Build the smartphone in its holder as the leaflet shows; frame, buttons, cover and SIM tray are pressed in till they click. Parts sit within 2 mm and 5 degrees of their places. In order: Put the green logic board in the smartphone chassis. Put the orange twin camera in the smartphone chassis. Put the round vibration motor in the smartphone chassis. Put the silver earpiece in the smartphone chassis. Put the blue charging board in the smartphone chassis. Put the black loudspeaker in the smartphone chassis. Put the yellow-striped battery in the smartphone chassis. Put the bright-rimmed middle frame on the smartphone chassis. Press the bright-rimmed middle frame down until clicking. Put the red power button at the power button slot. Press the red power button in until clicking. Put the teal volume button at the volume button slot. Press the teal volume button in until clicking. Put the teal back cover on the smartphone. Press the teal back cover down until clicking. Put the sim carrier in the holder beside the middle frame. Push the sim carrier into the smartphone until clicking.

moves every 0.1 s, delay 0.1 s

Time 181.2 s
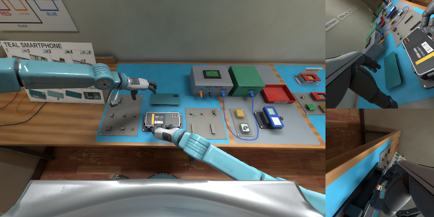C558 R500639311496562578400501494007t517531606i518563608m506544574e588607242 L478623345507597523407514467088t515505625i521402626m504402625e398546293 E500558

R500498498 L503497496498496500500
R501495496t500497500i500501499 L506495492496491500500
R505491497499500500500t499492500i499507499 L509496490495486499500
R510489501497500500500 L511498489495483499500
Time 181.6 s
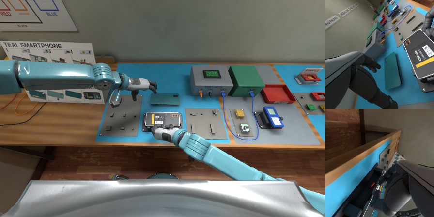C558 R500638311496562578400501494008t517531606i518563607m506544574e588607241 L479622343506598520409513461088t515505625i521402626m504402625e397548292 E500558

R521490510493501500500i499505500 L511499488494482499500
R533493518490501500500 L511500488494482498500
R541496524488501501500 L512501488494481497500
R544499525487501501500 L512502487494481497500e508515501
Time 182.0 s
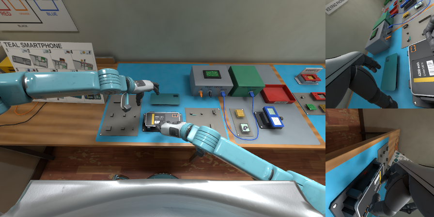C558 R509634314497569572400501495018t517524606i517570607m506544574e596603247 L483621338503599513422511439088t515505625i521402626m504402625e398557290 E500558

R544502526486502501500 L511502487495482497500
R544505525486502501500 L511503487495482497500
R542508524486501501500 L511504487495482496500
R539511522488501501500 L511505487495482496500
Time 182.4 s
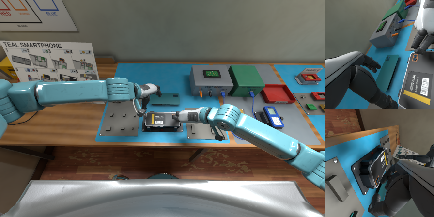C558 R528635324498582557400499497019t517523606i517570607m506544574e610589257 L488622332505600506442508419088t515505625i521402626m504402625e402563290 E500558

R528514516491501501500 L511506487495482495500
R517515509494501501500 L510506487496482495500
R507510504 L510508487496482495500
L511509487496482495500e516518497
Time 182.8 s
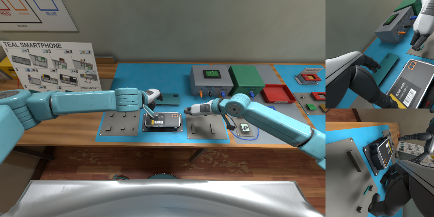C558 R540641331497589546400498499019t517523606i517570607m506544574e614583262 L493624326511599501466505406088t515505625i521402626m504402625e407571289 E500558

L510513486497482495500e516519495
L509516487498483495500e515520493
L507519490498487496500
L505520494499492497500
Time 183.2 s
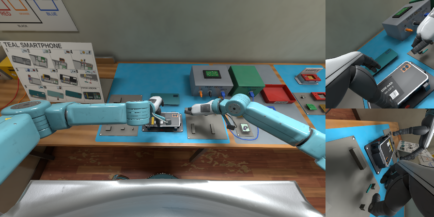C558 R541642331497589545400498499019t517523606i517570607m506544574e614583262 L498630321519598501492502400088t515505625i521402626m504402625e413580287 E500558

L502518497
L500514499500499500500
L500509500
L500505500
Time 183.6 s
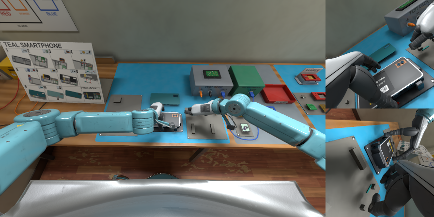C558 R541642331497589545400498499019t517523606i517570607m506544574e614583262 L499637319521598501500501400088t515505625i521402626m504402625e416585284 E500558

hold
hold
hold
R499496499t501505500i501496501 L500490501
